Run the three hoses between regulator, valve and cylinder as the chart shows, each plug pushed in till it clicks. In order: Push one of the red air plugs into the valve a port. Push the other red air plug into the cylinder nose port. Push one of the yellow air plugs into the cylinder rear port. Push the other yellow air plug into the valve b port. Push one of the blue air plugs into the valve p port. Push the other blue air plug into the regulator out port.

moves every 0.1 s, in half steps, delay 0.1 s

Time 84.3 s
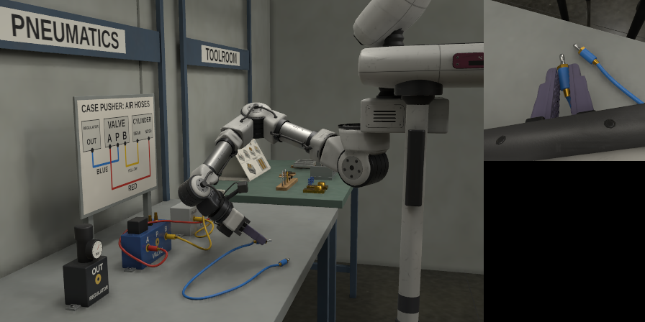C508 R512603588575563519524500403013e511527646

R484496494498540499500e522496524
R484496494500540500500
R484494494500540500500
R484494494500540500500
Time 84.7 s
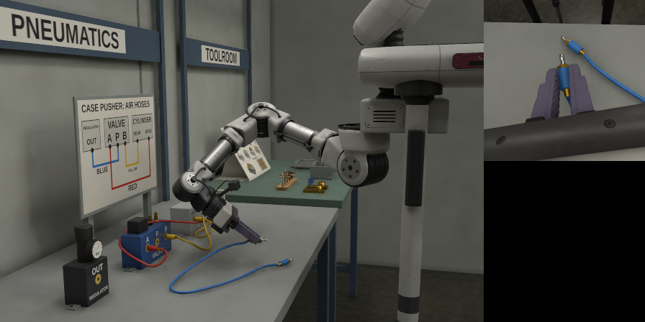C508 R509602587578563497496500400013e516526652

R482496493500540500500
R482496493500540500500e531516537
R481496494500542500500e534522540
R480496496500542500500e537514537
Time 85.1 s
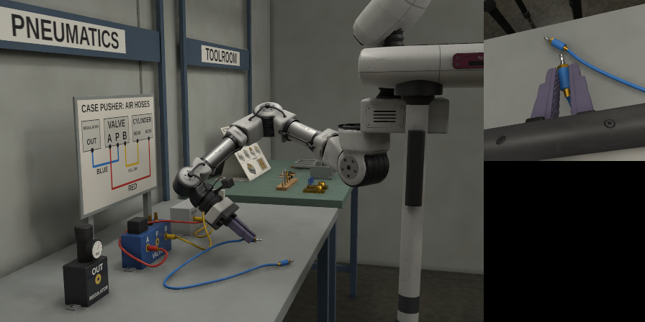C508 R505601586574563475467500405013e522529659

R481496494500540500500e535504530
R481494494500540500500e536494526
R480494496499540502500e536492523
R477496496497540500500
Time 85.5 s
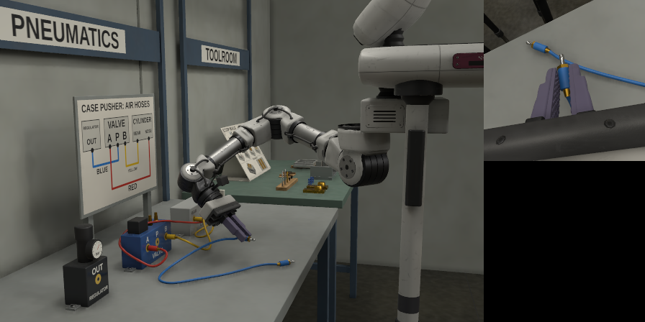C508 R501600585563563455442500419013e529529664

R477496496498540499500
R478496495500540500500
R479496497500540500500
R479496497500542500500e538488517
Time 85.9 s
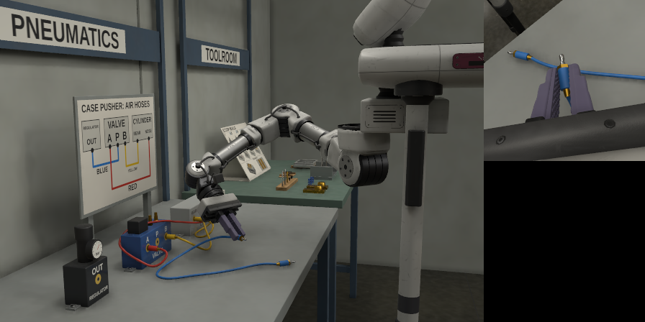C508 R497599584548563439421500439013e537528669

R477496499500542500500e538484514
R476496498500540500500e541488517
R477498499500540500500e541512522
R476498500500540500500e543516524
